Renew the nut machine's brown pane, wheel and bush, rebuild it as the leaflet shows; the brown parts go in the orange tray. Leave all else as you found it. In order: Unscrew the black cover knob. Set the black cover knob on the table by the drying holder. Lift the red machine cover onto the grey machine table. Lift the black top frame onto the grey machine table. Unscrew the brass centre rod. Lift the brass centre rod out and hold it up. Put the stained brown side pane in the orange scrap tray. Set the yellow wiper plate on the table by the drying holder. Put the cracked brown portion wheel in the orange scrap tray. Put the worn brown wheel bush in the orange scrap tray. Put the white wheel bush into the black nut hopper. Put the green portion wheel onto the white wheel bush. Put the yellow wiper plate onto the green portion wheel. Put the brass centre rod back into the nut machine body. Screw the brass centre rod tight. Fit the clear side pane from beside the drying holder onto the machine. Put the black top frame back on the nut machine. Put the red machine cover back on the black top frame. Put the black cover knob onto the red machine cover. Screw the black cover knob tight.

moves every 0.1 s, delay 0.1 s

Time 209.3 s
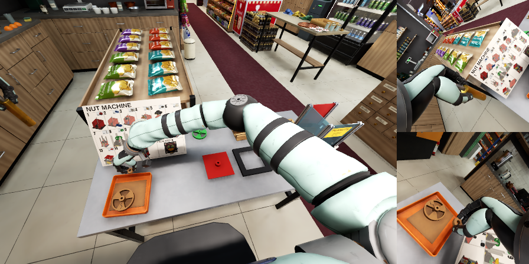C549 R436626313500600500402500480013t513525605i518552605m503550605e527557316 L378557325500600500494500400012t513475605i518448605m503451605e368525229 E488545

R501522500
R502529501
R503532500
R503531500501500501500
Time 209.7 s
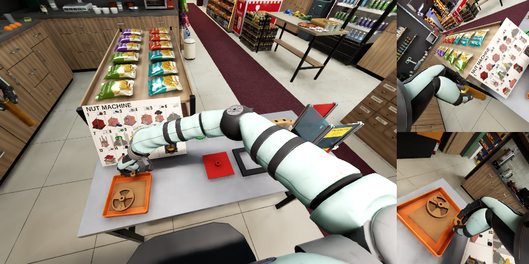C549 R436636314501600499402501480013t513525605i518552605m503550605e526565314 L377557325500600500494500400012t513475605i518448605m503451605e369525229 E488545

R502525499
R501516499
R501507499
hold
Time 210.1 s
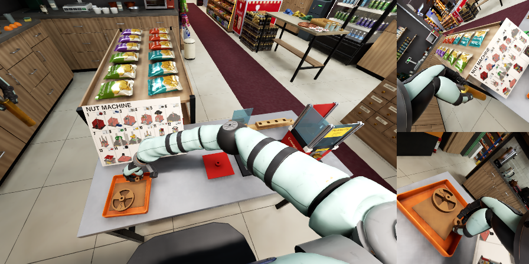C549 R436648314500600500402500480013t513525605i518552605m503550605e525574310 L378557325500600500494500400012t513475605i518448605m503451605e368525229 E488545

hold
hold
hold
R500507498
R499516497500501500500
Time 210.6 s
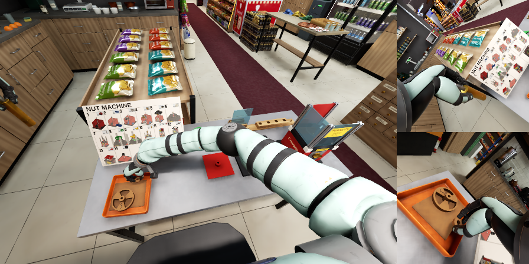C549 R436648314500600500402500480013t513525605i518552605m503550605e525575310 L378557325500600500494500400012t513475605i518448605m503451605e369525229 E488545

R499520497
R499520497
R500516498t501512497i499490497
R501510499
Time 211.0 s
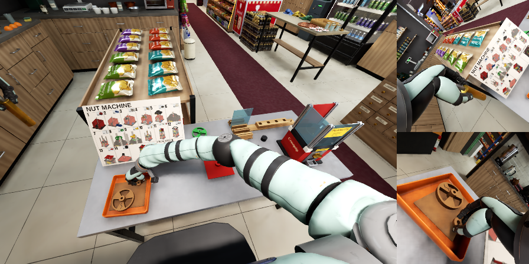C549 R435657313500600500402500481013t513525605i518552605m503550605e522582305 L378557325500600500494500400012t513475605i518448605m503451605e369525229 E488545

R501504499
hold
hold
Rt500509497i500493497m500498499
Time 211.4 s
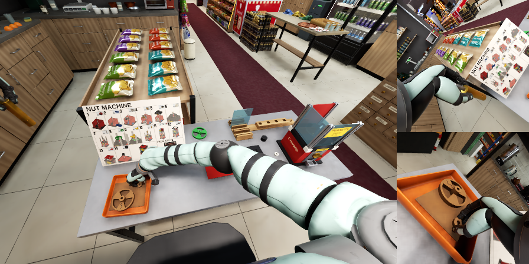C549 R435660313500600500402500481014t513524605i518552605m503549605e520584302 L378557325500600500494500400012t513475605i518448605m503451605e368525230 E488545

Rt500503499i500498499m500499499
Rt500499500i500501500m500501500
Rt500499500i500501500
Rt500498500i500502500m500502500
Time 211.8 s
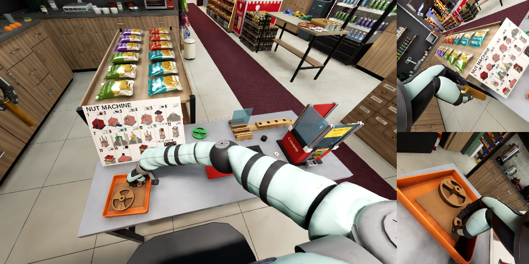C549 R435660313500600500402500481015t513523605i518553605m503550605e520584302 L378557325500600500494500400012t513475605i518448605m503451605e369525230 E488545

Rt500497500i500502500m500503500
Rt500496500i500504500m500506500
Ri500503500
Rt499498500i500501500
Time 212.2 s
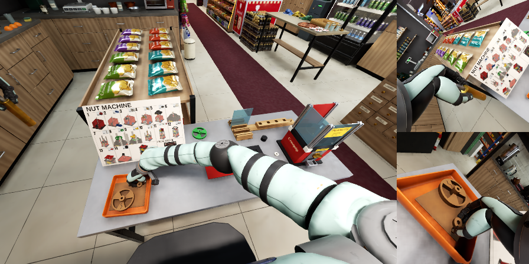C549 R435660314500600500402500481021t513521605i518556605m503554605e520584302 L378557325500600500494500400012t513475605i518448605m503451605e369525230 E488545

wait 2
Rt499500499
R501496499
R501488499t500501500e500491506
R503478499t500502500e505482514
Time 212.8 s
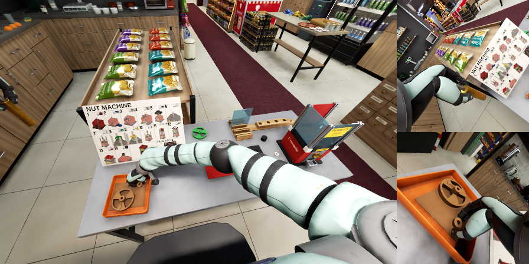C549 R435660313500600500402500481024t512520604i518557605m503557605e520584303 L378557325500600500494500400012t513475605i518448605m503451605e369525230 E488545

R510467501500502500500e514472523
R520462504500505500500e523463528
R537473509500511500500
R553487512499516500500
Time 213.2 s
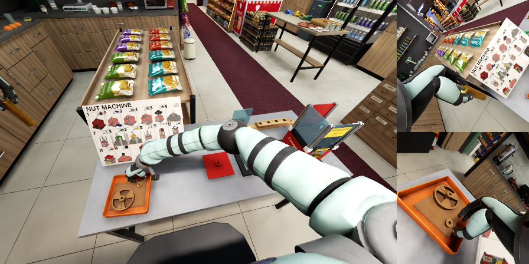C549 R439648315500600501401500484023t512521604i518557605m503557605e527571312 L378557325500600500494500400012t513475605i518448605m503451605e369525229 E488545

R560495512499517500500e552483518
R561497512499518500500
R561498513499518500500
R561499513499518500500
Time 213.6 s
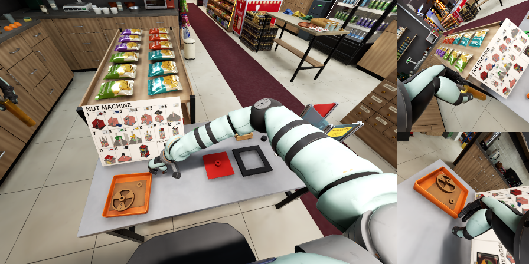C549 R463644321499600501401499510023t512521604i518557605m503557605e550563321 L378557325500600500494500400012t513475605i518448605m503451605e369525229 E488545

R560499513499518499500
R560499514500518499500
R560499514500518500500
R561500514500518500500
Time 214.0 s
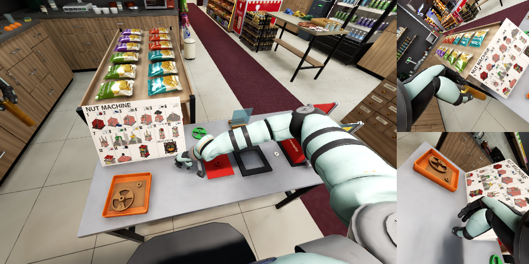C549 R489644327500600500407500537023t512521604i518557605m503557605e577567317 L377557325500600500494500400012t513475605i518448605m503451605e368525229 E488545

R561500515500518499500
R560499515500518499500e541491478
R560498514500518500500e537489477
R560499514500518500500e534488476
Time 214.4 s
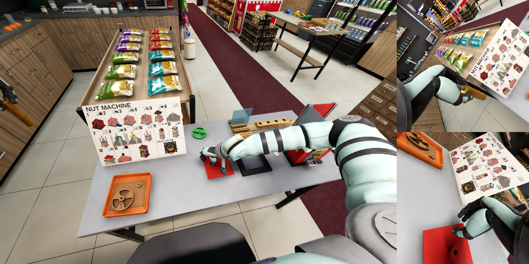C549 R515644334500600500421500561023t512521604i518557605m503557605e598565307 L377557325500600500494500400012t513475605i518448605m503451605e368525229 E488545

R559499514500518500500
R559498514500518499500
R559498515500518499500
R559499515500518500500
